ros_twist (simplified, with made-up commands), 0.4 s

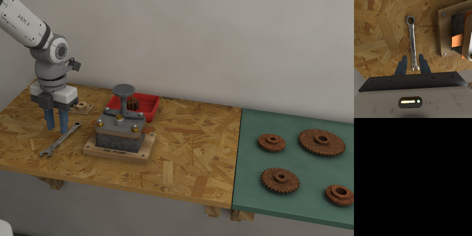R 429 -50 50, 0 0 -100, -2 -100 0, 30. Camera -359 -632 685, 81 26 -53, 34 -94 6

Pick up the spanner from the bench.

twist: {linear: {x: 0.003, y: -0.004, z: -0.064}, angular: {x: 0.00, y: 0.00, z: 0.00}}
gripper: {position: 0.030}
